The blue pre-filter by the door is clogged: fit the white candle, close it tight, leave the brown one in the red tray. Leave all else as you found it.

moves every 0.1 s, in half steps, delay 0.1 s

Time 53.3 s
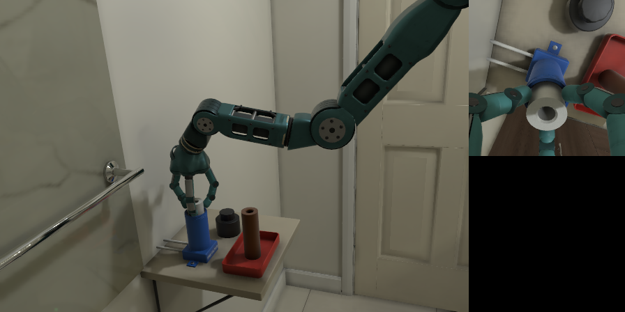C519 R468621492500600500585500447040t500472652i524514652m475514652e548570470

R507460510500502500500t500482501i516509501m485509501
R514454522500504500500t500484500i514508500m486508500
R529462544500508500500
R539480563500510500500t500495500m495503500
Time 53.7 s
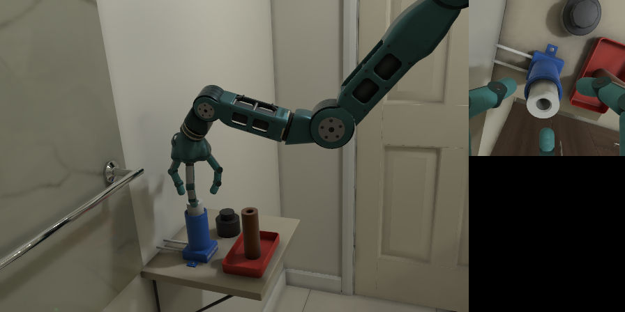C519 R470613495500600500584500445078t500452652i541523653m460523652e548569471

R547498575500512500500
R548514577500512500500
R543538566499512498500
R534562551499510498500
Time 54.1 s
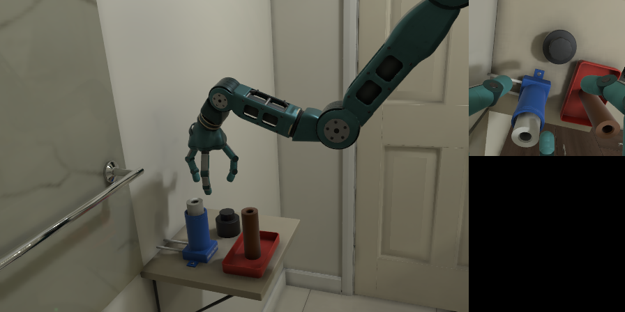C519 R480614510499600500579500438085t500449652i544525652m456525652e553572476

R523578538502506499500
R518580529502504499500
R513564518
R508544514501502502500
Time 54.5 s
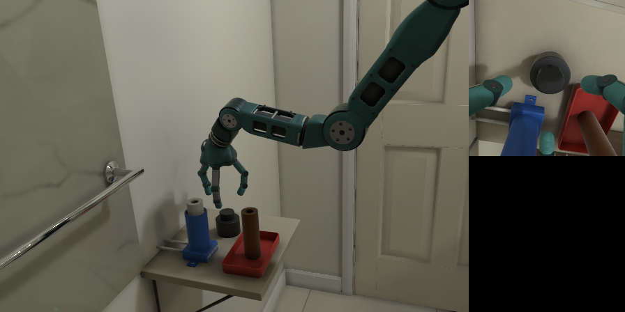C519 R484629518501600500576499435085t500449652i544525652m456525652e557574479

R505522506501502502500
hold
hold
hold
R497510499
